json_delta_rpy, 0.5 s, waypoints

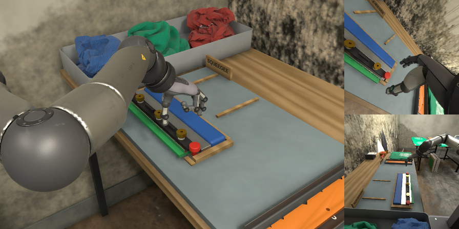R 445 -234 143, 1 0 -100, 100 -10 1, 70, tips 12 -3 104, 20 81 105, 5 80 105, -8 34 55. Base. Camera 85 -756 582, 44 69 -57, 83 -55 -3

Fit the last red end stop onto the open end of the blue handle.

{"arm": {"position": {"x": -25.0, "y": 6.5, "z": 35.3}, "rotation": {"roll": 0.0, "pitch": 0.9, "yaw": -4.4}, "thumb": {"thumb_x": 0.2, "thumb_y": -0.2, "thumb_z": -0.2}, "index": {"index_x": -0.1, "index_y": -0.2, "index_z": -0.3}, "middle": {"middle_x": 0.0, "middle_y": 0.2, "middle_z": 0.0}, "ring": {"ring_x": 0.0, "ring_y": 0.0, "ring_z": -0.5}}, "base": {"forward": -0.1, "left": 0.4, "turn_left": 0.0}}
